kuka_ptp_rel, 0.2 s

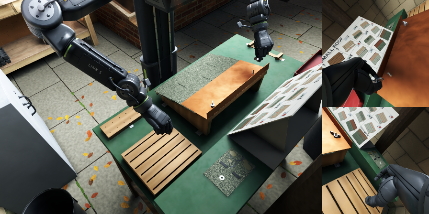R joints 86 93 -129 117 39 -18 40, 370 -382 1001, -1 1 -100, 96 29 0, 29, tips 12 10 104, 13 68 105, 5 36 62, -8 34 56, -18 33 50. L joints 21 65 -62 130 14 -44 42, 388 175 1008, 16 1 -99, -81 58 -12, 3, tips 13 -28 104, 13 -50 105, 5 -38 53, -9 -36 47, -18 -35 43. Torso joints 925. Base. Camera 724 -628 1625, -53 38 -76, 65 76 -8

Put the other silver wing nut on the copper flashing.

R: PTP_REL {A1 0.01, A2 0.02, A3 -0.01, A4 0.05, A5 -0.09, A6 -0.03, A7 0.07}
L: PTP_REL {A1 -0.34, A2 -3.72, A3 -0.43, A4 -0.65, A5 -2.36, A6 -2.69, A7 -0.12}
L: GRIP(0.0)
